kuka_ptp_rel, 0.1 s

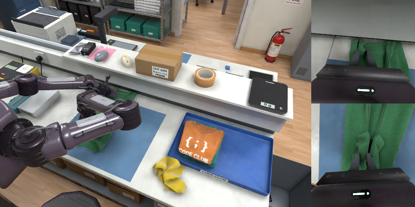R joints 88 42 -110 116 -58 -19 141, 425 -100 35, 20 17 -97, 32 -94 -10, 22. L joints 70 -9 -93 36 -37 -43 117, 721 -47 31, 70 10 -71, 5 -99 -9, 22. Torso joints 780. Base. Camera -108 -712 975, 64 28 -72, 40 -92 -1

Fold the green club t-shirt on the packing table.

R: PTP_REL {A1 0.54, A2 -0.54, A3 0.22, A4 0.09, A5 -1.28, A6 0.26, A7 0.91}
R: GRIP(28.2)
L: PTP_REL {A1 0.18, A2 0.76, A3 0.10, A4 1.44, A5 -0.12, A6 -0.39, A7 0.52}
L: GRIP(28.2)
